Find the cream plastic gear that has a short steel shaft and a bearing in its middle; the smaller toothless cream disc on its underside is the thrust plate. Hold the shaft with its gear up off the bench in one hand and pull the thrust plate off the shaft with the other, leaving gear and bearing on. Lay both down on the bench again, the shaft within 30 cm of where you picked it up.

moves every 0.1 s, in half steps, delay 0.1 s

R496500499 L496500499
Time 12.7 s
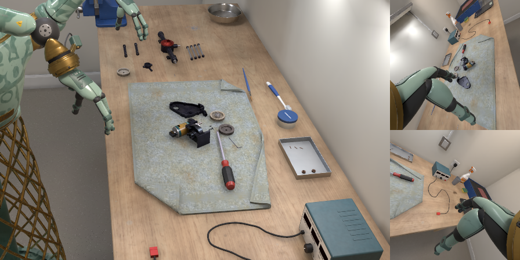C538 R453658458500600500582500443081t513490603i518589604m503590605e379602463 L460672588500600500418500557081t513510603i520411604m505411605e443612553

hold
Li501500500
Lm501500500
Li502500500m502500500
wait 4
L498500499t500499500i500501500m500501500
L513506494501494498500t500496501i500507501m500505500
L527514488501486498500t500495501
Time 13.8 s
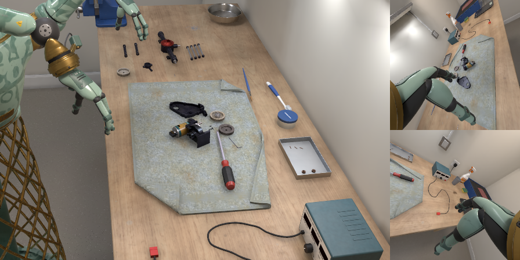C538 R453658458500600500582500443081t513490603i518589604m503590605e379602463 L460672588500600500417500556081t513510603i520412605m505411605e444613553

L544524481500480500500t500494501m500505500
L559530475500474500500t500494501i500502500m500502500
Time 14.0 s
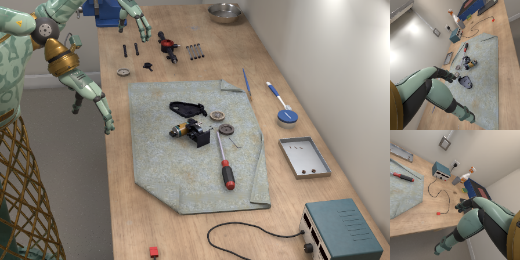C538 R453658458500600500582500443081t513490603i518589604m503590605e379603463 L465674586500600500414500551078t513506604i520418605m505415605e446614549

L570536470500470500500t500482502i500508501m500508500
L575538469501468498500t500494501i500503500m500503500
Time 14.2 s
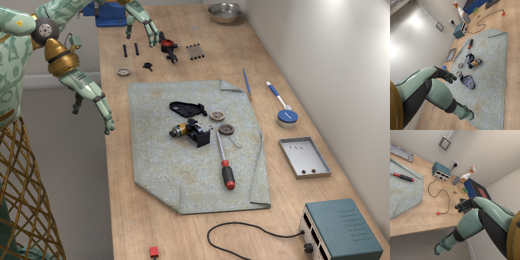C538 R453658458500600500582500443081t513490603i518589604m503590605e379603463 L470677584500600500410500544074t513504605i520418605m505416605e447615547

L575538469501468498500t500503499i500498500m500501500
L576538467501466498500
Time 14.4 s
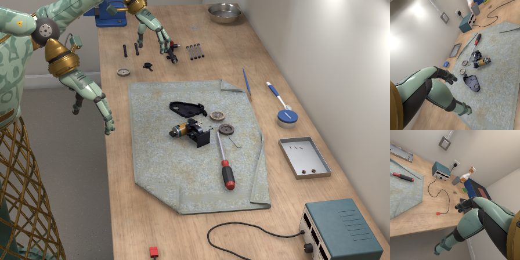C538 R453658458500600500582500443081t513490603i518589604m503590605e379602464 L479681581500600500406500533060t513495606i520423606m505420605e449618542

L576540467499466497500
L576538467499468497500
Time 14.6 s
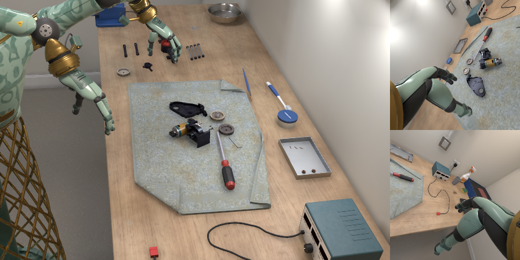C538 R453658458500600500582500443081t513490603i518589604m503590605e378602464 L490687576500600501402499518070t513501605i520419606m505419605e452624535

L577538468501468498500
L577538468501466498500
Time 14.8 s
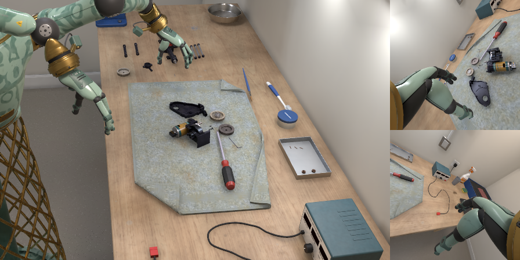C538 R453658458500600500582500443081t513490603i518589604m503590605e378602464 L496690574500600500400500509072t513503604i520418606m505419605e453626533

L577538468501466498500
L577540468501468498500
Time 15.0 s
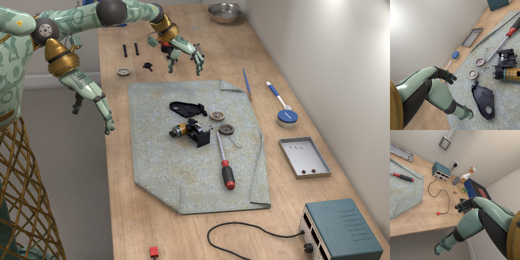C538 R453658458500600500582500443081t513490603i518589604m503590605e378602464 L505694570499600500400499496072t513503604i520418606m505419605e454631530

L573544469501472498500
L568550471501478496500
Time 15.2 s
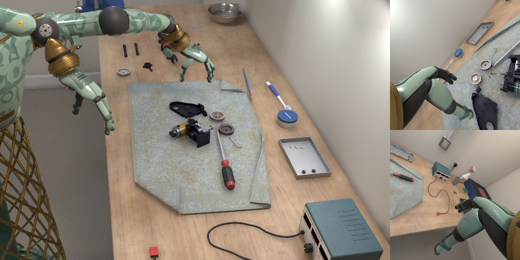C538 R453658458500600500582500443081t513490603i518589604m503590605e378602464 L514699567499600500401499484072t513503604i520418606m505419605e455636528

L555550478501488496500
L539546483499496497500
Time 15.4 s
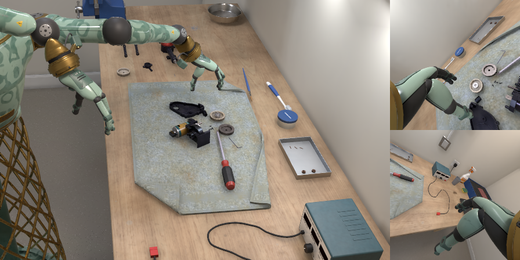C538 R453658458500600500582500443081t513490603i518589604m503590605e378602464 L523706563499600501403500475072t513503604i520418606m505419605e458647530

R494500500 L525536489
L515526492501500498500
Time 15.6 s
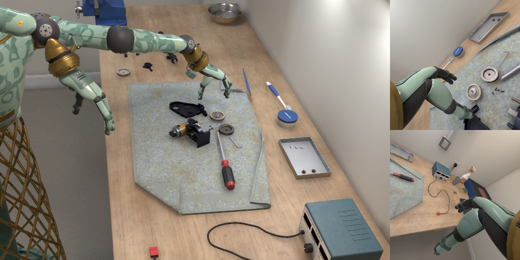C538 R453658458500600500582500443081t513490603i518589604m503590605e378602464 L527711561500600500404500474072t513503604i520418606m505419605e459651532

L506514496
hold
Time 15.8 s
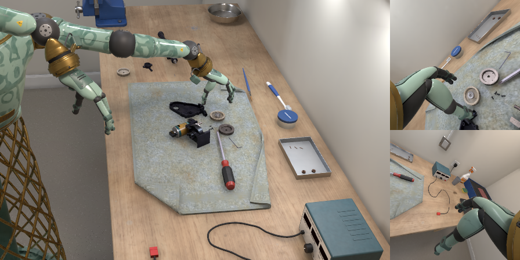C538 R453658458500600500582500443081t513490603i518589604m503590605e378602464 L529714561500600500404500474072t513503604i520418606m505419605e459654533

hold
hold
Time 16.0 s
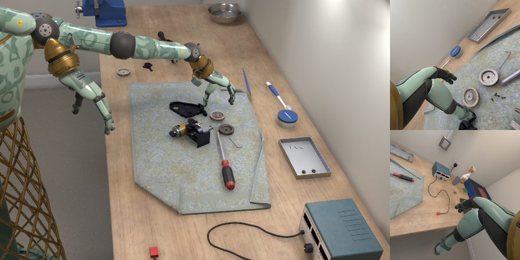C538 R453658458500600500582500443081t513490603i518589604m503590605e378602464 L530714561500600500404500474072t513503604i520418606m505419605e459654534

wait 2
L492498499
L487496500
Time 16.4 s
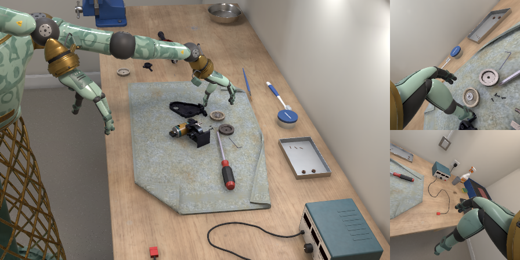C538 R453658458500600500582500443081t513490603i518589604m503590605e378602464 L530714561500600500404500474072t513503604i520418606m505419605e459654534

hold
hold
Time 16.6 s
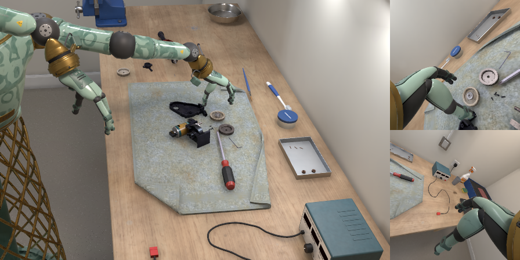C538 R453658458500600500582500443081t513490603i518589604m503590605e378602464 L529714561500600500404500474072t513503604i520418606m505419605e459653533

hold
L492510499t500498500i500502500m500502500
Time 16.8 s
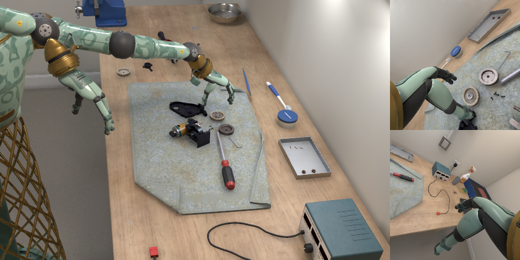C538 R453658458500600500582500443081t513490603i518589604m503590605e378602464 L529714561500600500403500474072t513503604i520418606m505419605e459653533

L492524499t500492501m500503500
L494534498t500498500m500501500
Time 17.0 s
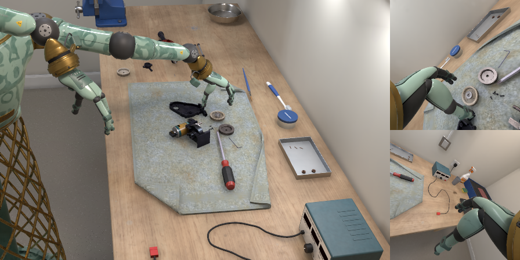C538 R453658458500600500582500443081t513490603i518589604m503590605e378602464 L529715561500600500404500474070t513502604i520419606m505420605e459654533

L494538498
L492536498
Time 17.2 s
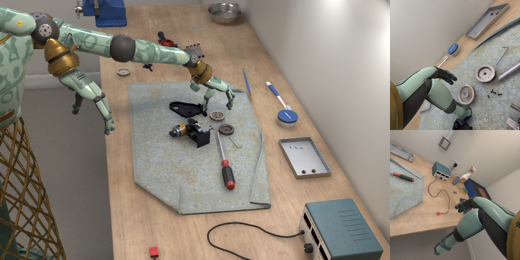C538 R453658458500600500582500443081t513490603i518589604m503590605e378602464 L529721561500600500404500474067t513499605i520420606m505420605e459658534

L492530498
L492520499t500501500
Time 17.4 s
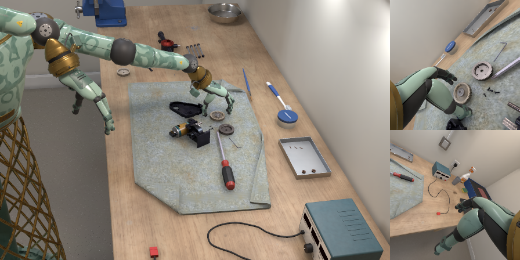C538 R453658458500600500582500443081t513490603i518589604m503590605e378602464 L529725560500600500404500474068t513500604i520420606m505420605e459661535

L492512499
L492506499
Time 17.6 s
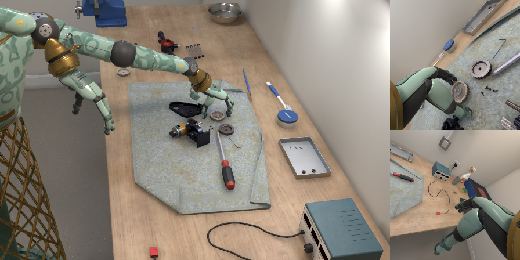C538 R453658458500600500582500443081t513490603i518589604m503590605e378602464 L529726560500600500404500474068t513501604i520420606m505420605e459662536

L492500499
hold
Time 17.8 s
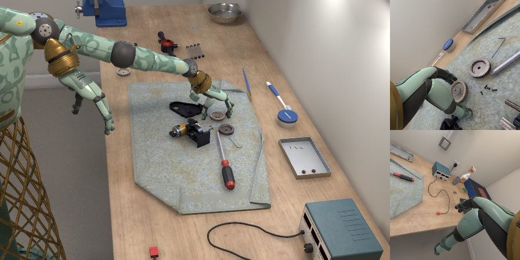C538 R453658458500600500582500443081t513490603i518589604m503590605e378602464 L529727560500600500404500474068t513501604i520420606m505420605e459662536

hold
hold
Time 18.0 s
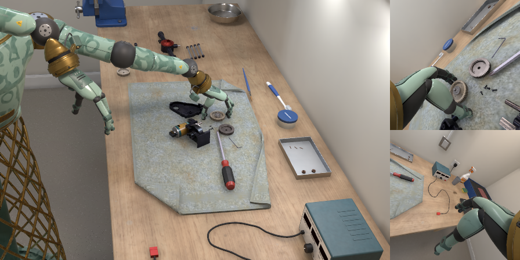C538 R453658458500600500582500443081t513490603i518589604m503590605e378602464 L529727560500600500404500474068t513501604i520420606m505420605e459662536

hold
L490496499
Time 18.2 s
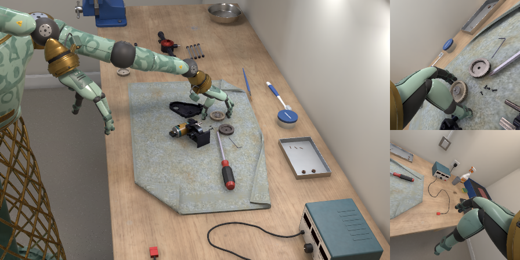C538 R453658458500600500582500443081t513490603i518589604m503590605e378602464 L529727560500600500404500474068t513501604i520420606m505420605e459662536

hold
hold
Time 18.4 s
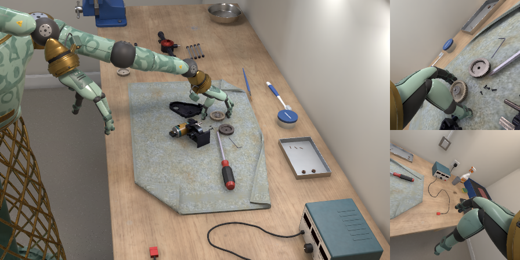C538 R453658458500600500582500443081t513490603i518589604m503590605e378602464 L529727560500600500404500474068t513501604i520420606m505420605e459662536

hold
hold
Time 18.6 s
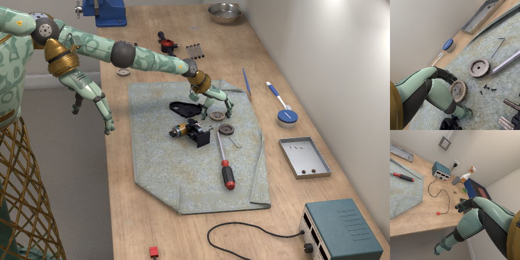C538 R453658458500600500582500443081t513490603i518589604m503590605e378602464 L529727560500600500404500474068t513501604i520420606m505420605e459662536

Lt500495500i500504500m500505500
hold
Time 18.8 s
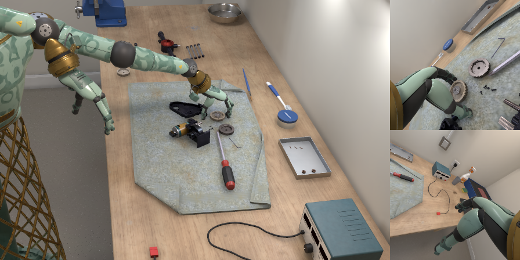C538 R453658458500600500582500443081t513490603i518589604m503590605e378602464 L529727560500600500404500474067t513500604i520421606m505421605e459662536

Lt500495500i500504500m500505500
Lt500495500i500504500m500505500
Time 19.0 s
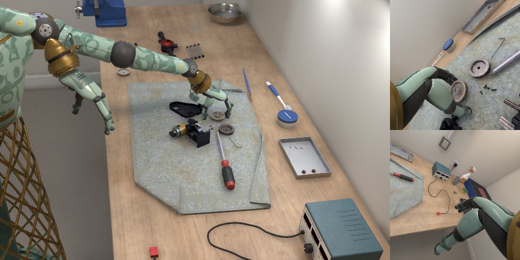C538 R453658458500600500582500443081t513490603i518589604m503590605e378602464 L529727560500600500404500474061t513497604i520424606m505424605e459662536

Lt500495500i500504500m500505500
Lt500495500i500504500m500505500
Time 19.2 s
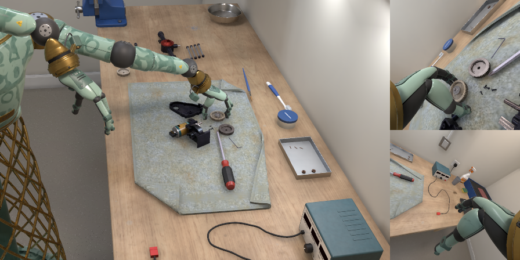C538 R453658458500600500582500443081t513490603i518589604m503590605e378602464 L529727560500600500404500474054t513494604i520426606m505428605e459662536

Lt500495500i500504500m500505500
Lt500495500i500504500m500505500
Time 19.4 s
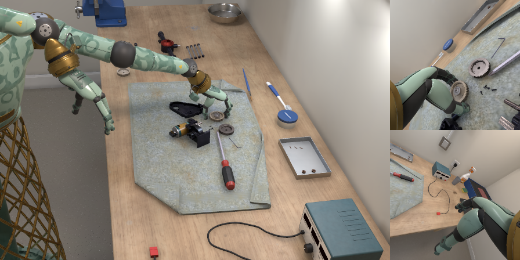C538 R453658458500600500582500443081t513490603i518589604m503590605e378602464 L529727560500600500404500474049t513491604i520429606m505430605e459662536

Lt500495500i500504500m500505500
Li500504500m500502500
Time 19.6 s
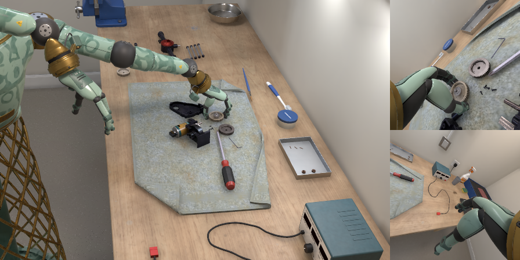C538 R453658458500600500582500443081t513490603i518589604m503590605e378602464 L529727560500600500404500474045t513490604i520431606m505432605e459662536

Lt500501500i500505500m500499500
Lt500497500i500501500m500502500
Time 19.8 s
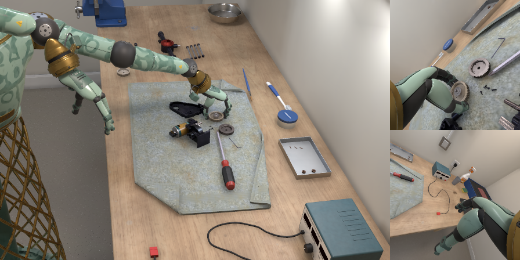C538 R453658458500600500582500443081t513490603i518589604m503590605e378602464 L529727560500600500404500474045t513490605i520432606m505432606e459662536

Lt501489499i500504500m500506499
Lt501480497i499507499m500510498
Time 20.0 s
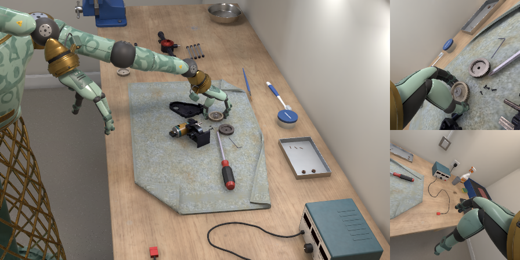C538 R453658458500600500582500443081t513490603i518589604m503590605e378602464 L529727560500600500404500474045t513490605i520432606m505433606e459662536

Lt501480497i499509499
Lt501480496i499511498m500511497
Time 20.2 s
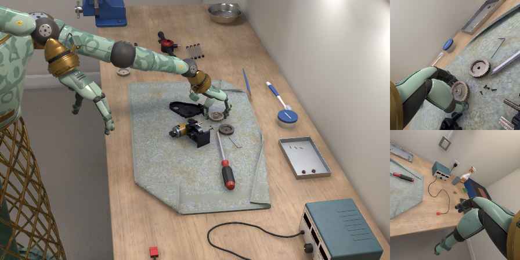C538 R453658458500600500582500443081t513490603i518589604m503590605e378602464 L529727560500600500404500474042t513488604i520432606m505434605e459662536

hold
hold
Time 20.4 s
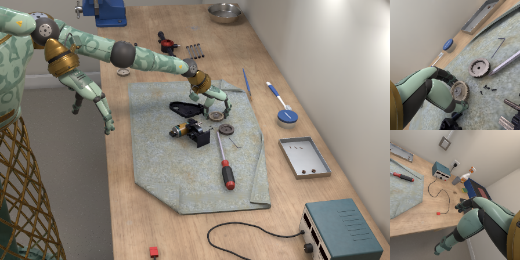C538 R453658458500600500582500443081t513490603i518589604m503590605e378602464 L529727560500600500404500474042t513488604i520433605m505434605e459662536

hold
Ri498500500m500490501
Ri497500500m500463490
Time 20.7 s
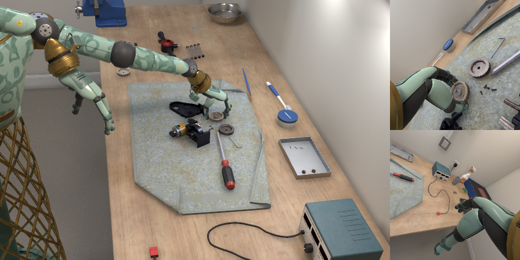C538 R453658458500600500582500443081t513490603i518589604m503589605e378602464 L529727560500600500404500474042t513488604i520433605m505434605e459662536

Ri496500500m501450470
Rm502462461
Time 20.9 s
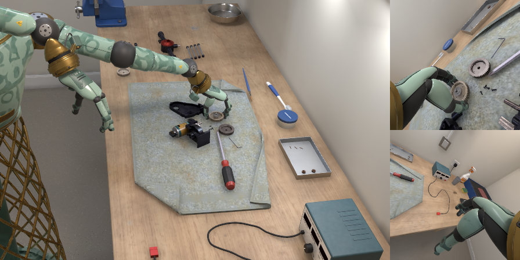C538 R453658458500600500582500443070t513490603i515589604m504555596e378602464 L529727560500600500404500474042t513488604i520433605m505434605e459662536

Ri498500500m502482469
hold
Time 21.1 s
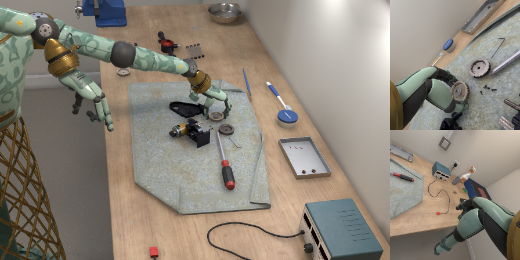C538 R453658458500600500582500443062t513490603i514589604m505538570e378602464 L529727560500600500404500474042t513488604i520433605m505434605e459662536

Rm500498494
Rm500499496
